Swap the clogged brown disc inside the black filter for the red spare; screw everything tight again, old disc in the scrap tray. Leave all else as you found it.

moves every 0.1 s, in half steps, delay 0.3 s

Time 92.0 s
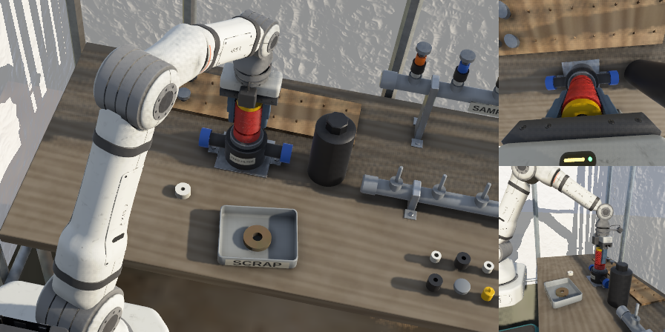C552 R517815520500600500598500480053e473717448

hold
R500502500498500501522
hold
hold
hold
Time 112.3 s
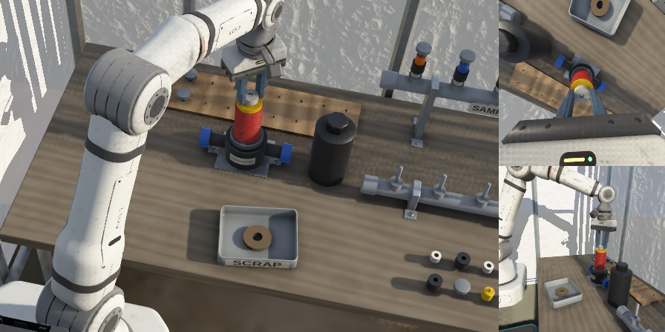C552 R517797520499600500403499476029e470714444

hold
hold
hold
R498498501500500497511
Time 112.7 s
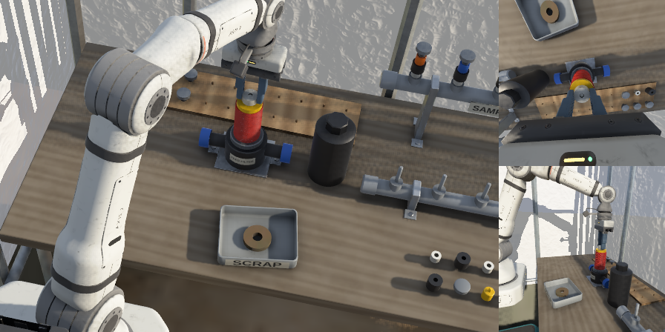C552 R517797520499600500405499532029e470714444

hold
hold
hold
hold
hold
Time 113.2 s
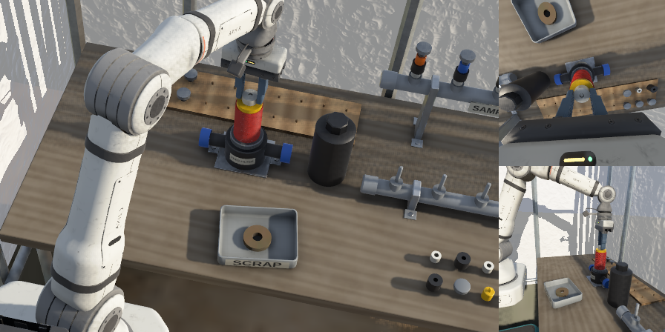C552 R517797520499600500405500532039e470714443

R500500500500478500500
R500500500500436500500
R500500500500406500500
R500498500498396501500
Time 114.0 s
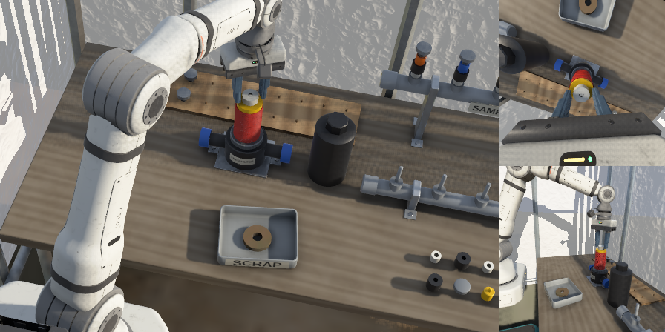C552 R517797520500600500411500454040e470714443

R500500500500394503500
R502500499498394501500
R500500500500396500500
R500498500500396500500
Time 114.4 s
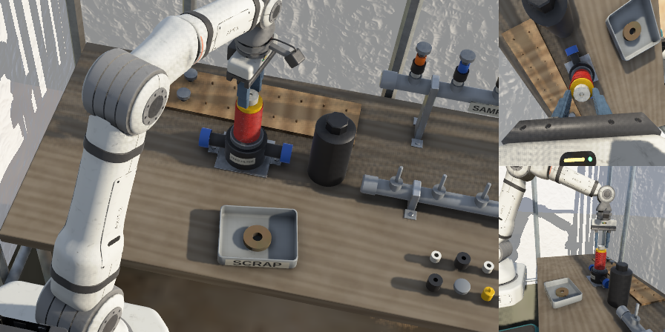C552 R517797520500600500469500405040e470714443

R500500500498394501500
R500500500498394501500
R500500500500394500500
R500498500500396500500
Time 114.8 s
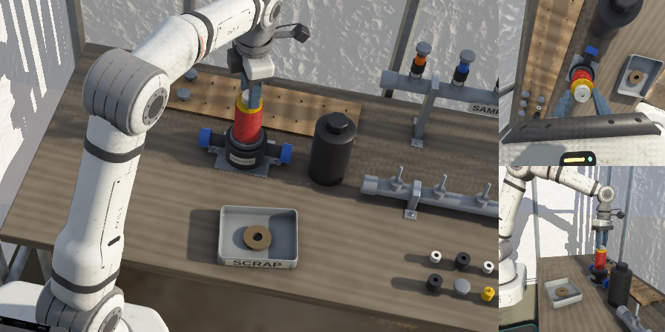C552 R517797520500600500546500411040e470714443

R500500500498396501500
R500500500498394501500
R500500500498394501500
R499498498500396500500
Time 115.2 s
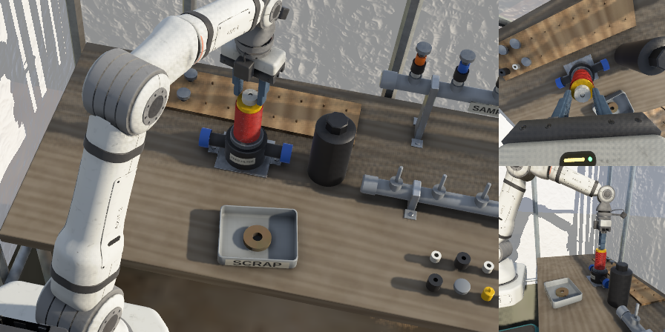C552 R517797520500600500595500469040e470714443

R500500500500396500500
R500500500498394501500
R500500500498394501500
R500500500501396502500
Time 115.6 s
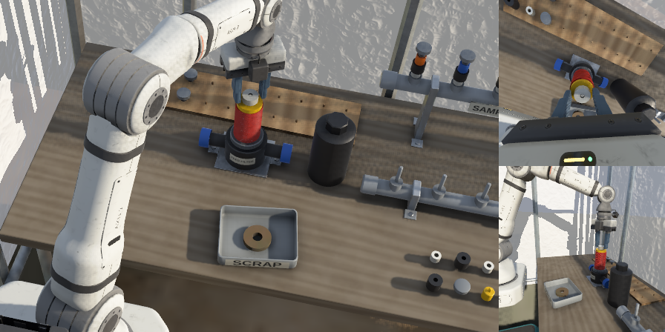C552 R517797520500600500589500545040e470714443

R499498498501396502500
R500498500500394500500
R500500500498394501500
R500500500498394501500
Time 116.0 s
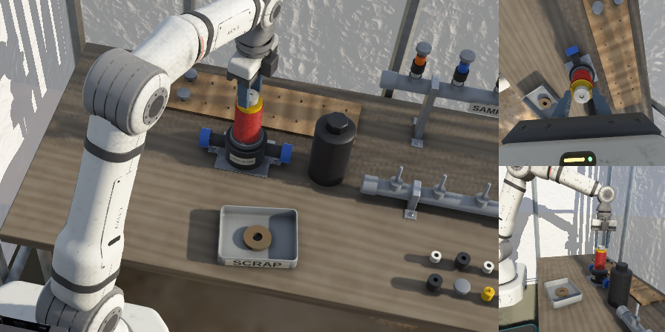C552 R517797520500600500531500595040e470714443

R502500499500418500500
R500500500500460500500
hold
hold
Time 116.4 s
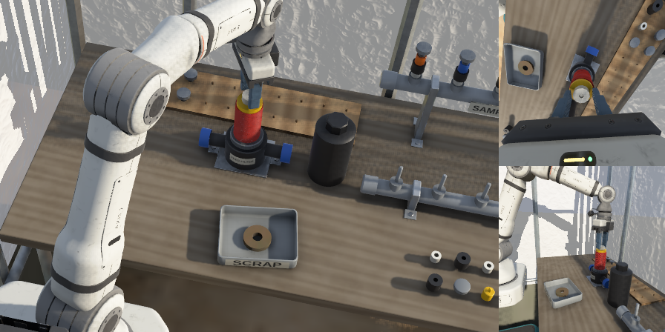C552 R517797520500600500460500592040e470714443

hold
R500498500500500500460
hold
hold
R498500501
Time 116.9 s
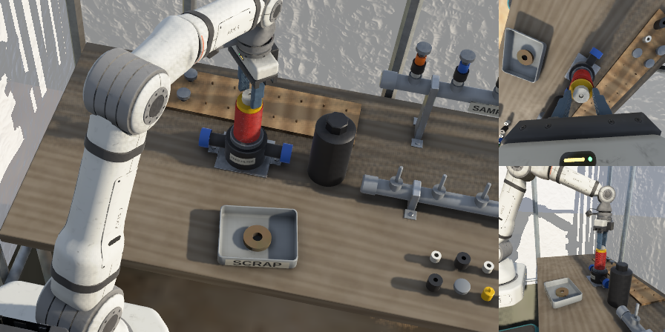C552 R517797520500600500456500590040e470714444

hold
hold
R498500501502524499500
R498500501502566499500
R498500501502596499500
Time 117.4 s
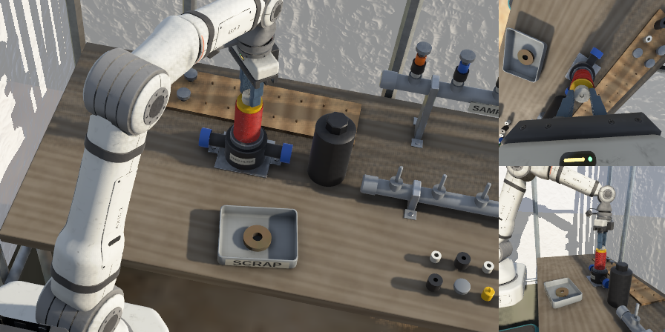C552 R517797520500600499456500590029e470714443

R498500501502606499500
R498500501502606499500
R498500501502606499500
R498500501502606499500
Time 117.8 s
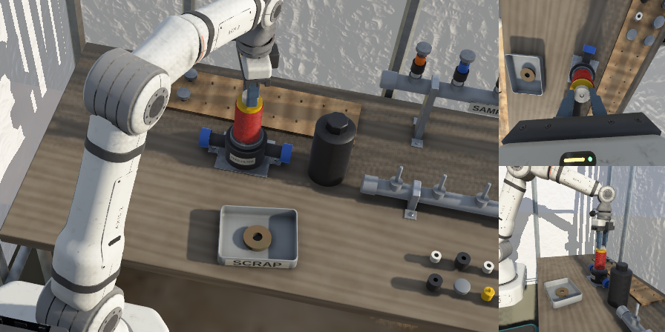C552 R517797520500600500505500600029e470714444

R500500500500608497500
R500500500500608497500
R500500500500606497500
R500500500500604497500
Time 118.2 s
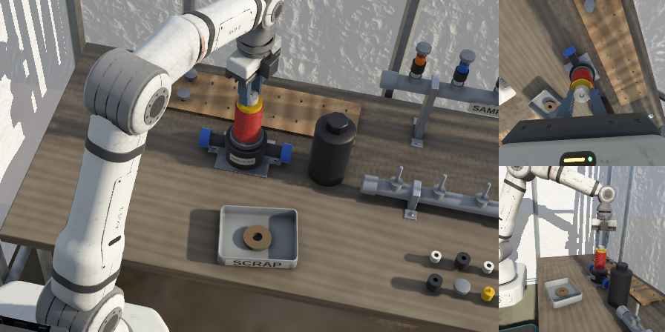C552 R517797520499600500574501567029e470714444

R500500500500606497500
R500500500500606497500
R500500500500606497500
R500500500499606496500
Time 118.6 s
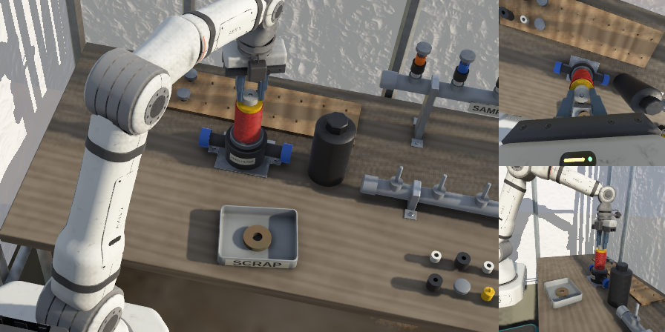C552 R517797520499600500600501495029e470715444

R497500500499604496500
R497500500500604497500
R497500500499606498500
R497500500499606498500
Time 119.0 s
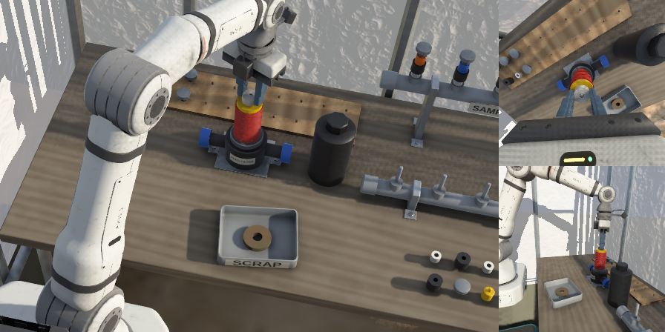C552 R517797520499600500566501425029e470714443

R497500500499606498500
R497500500499604498500
R497500500500604500500
R498500501502606499500
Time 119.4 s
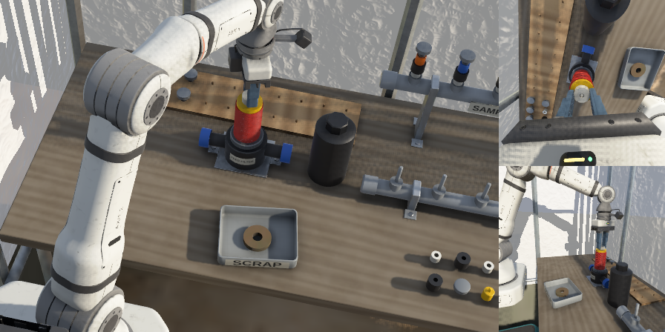C552 R517797520500600500494500400029e470714443

R498500501500606497500
R498500501500606497500
R498500501500604497500
R498500501502604499500
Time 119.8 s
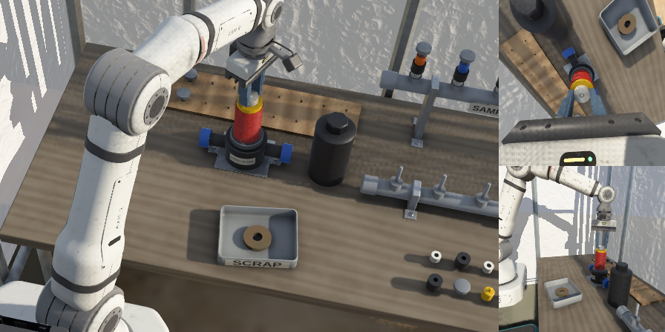C552 R517797520500600500425500434029e470714443

R498500501500606497500
R498500501500582497500
R498500501500540497500
hold
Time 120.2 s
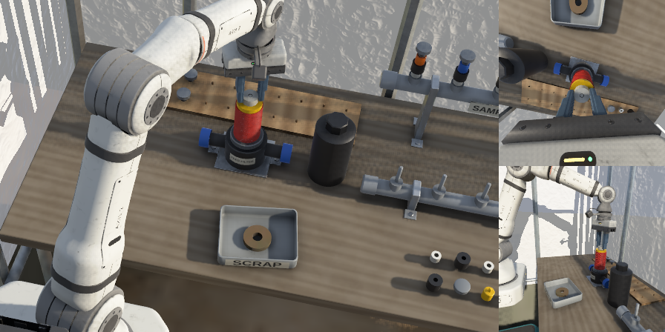C552 R517797520499600500400499506029e470714444

hold
R498500501500500497511
hold
hold
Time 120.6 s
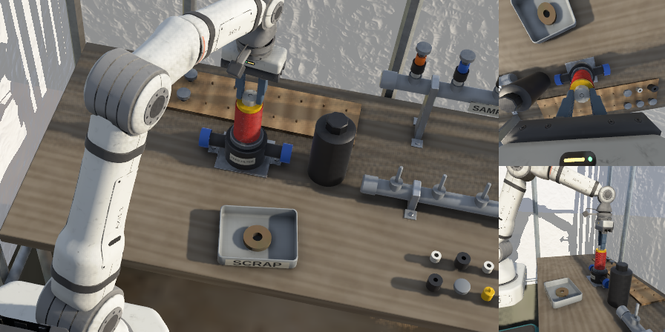C552 R517797520499600500406499533029e470714443

hold
R500498500500498500500
hold
R500500500500492500500
R500500500500456500500
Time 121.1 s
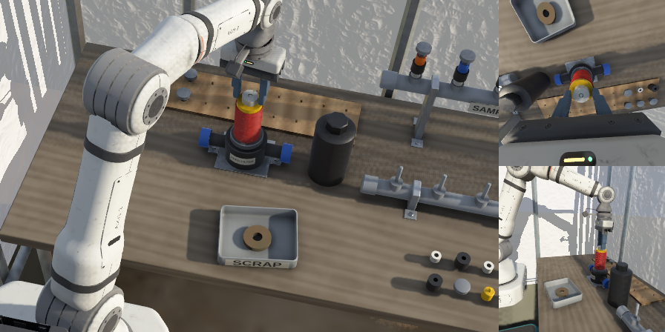C552 R517797520500600500406500533040e470714443

R500500500500418500500
R500500500500400500500
R500500500498396501500
R500500500498394501500
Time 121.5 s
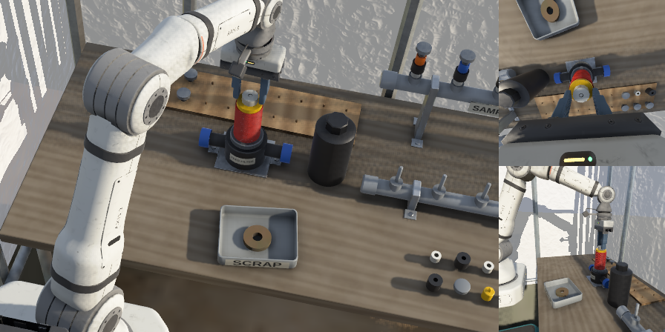C552 R517797520500600500401500511040e470714443

R500500500500394500500
R500498500500394500500
R499498498498394501500
R500500500498396501500
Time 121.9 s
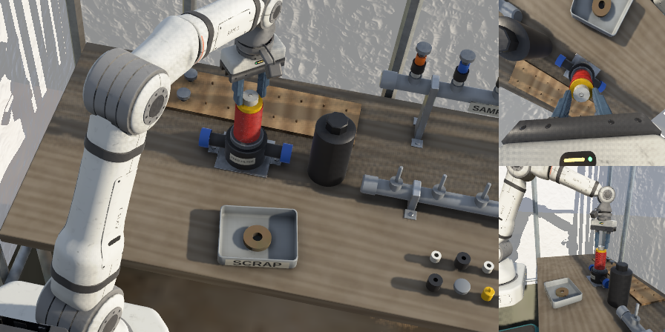C552 R517798520500600500421500438040e470714443

R500500500498396501500
R500500500498394501500
R500500500501394502500
R500500500501396502500
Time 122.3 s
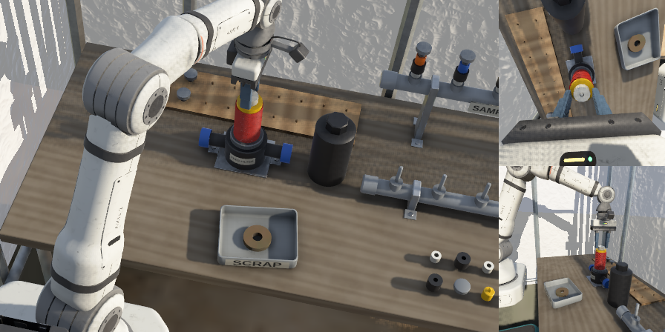C552 R517797520500600500488500401040e470714443

R502498499498396501500
R500500500498394501500
R500500500500394500500
R499500498500396500500
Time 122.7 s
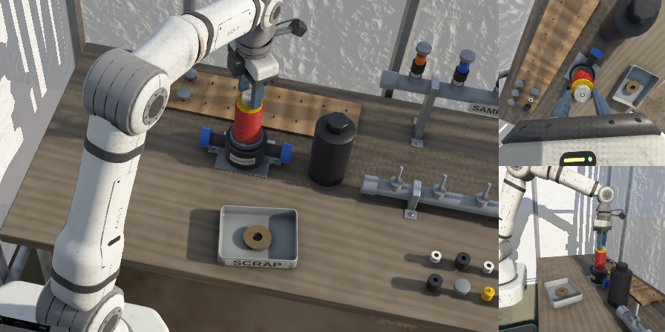C552 R517797520500600500562500421040e470714443

R500500500500396500500
R500500500498394501500
R500498500498402501500
R500498500500438500500
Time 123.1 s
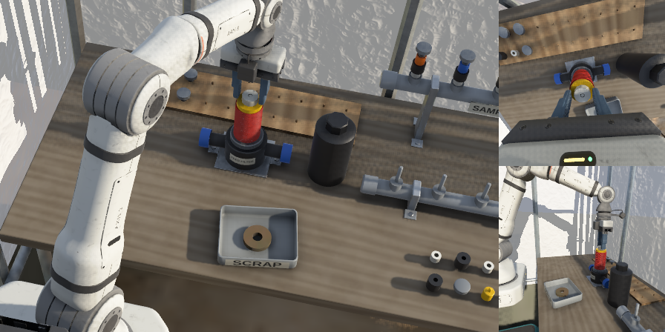C552 R517797520500600500599500488040e470714443

R500500500
hold
R500500500500500500500
hold
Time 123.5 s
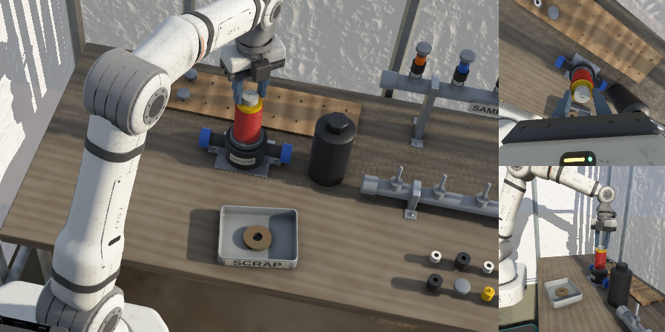C552 R517797520500600500590500544040e470714443

hold
R500500500500500500460
hold
hold
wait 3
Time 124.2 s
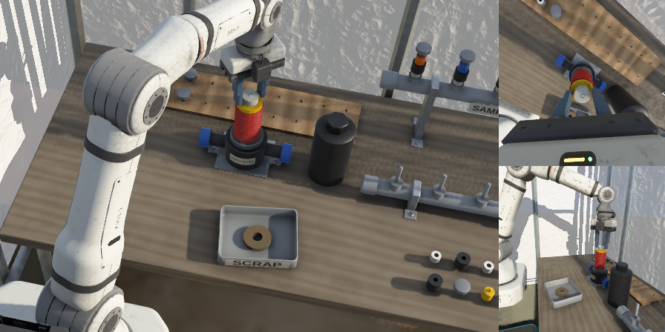C552 R517797520500600500590500544030e470714443

R499498498500508500500
R499500498500542500500
R499500498500578500500
R499500498500594500500
